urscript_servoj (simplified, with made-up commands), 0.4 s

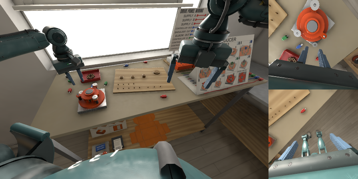R joints 116 30 -92 101 -66 96 -107, 408 -86 219, 0 0 -100, 0 -100 0, 110. L joints 120 75 -116 102 98 -92 82, 418 408 114, 0 0 -100, -83 56 0, 34. Torso joints 391. Base. Camera 109 22 424, 71 19 -68, 26 -97 0
right: servoj([2.0170, 0.5156, -1.5992, 1.7693, -1.1513, 1.6799, -1.8702])
right: rq_move(0)
left: servoj([2.0984, 1.3034, -2.0187, 1.7874, 1.7184, -1.6039, 1.4366])
left: rq_move(177)
set_torso([0.391])
set_base([0.000, 0.000, 0.0000])

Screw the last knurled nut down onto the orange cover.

right: servoj([2.0174, 0.5161, -1.5989, 1.7681, -1.1504, 1.6809, -1.8712])
left: servoj([2.0503, 1.3348, -2.0540, 1.8047, 1.6697, -1.5349, 1.7861])
set_base([0.000, 0.000, 0.0001])
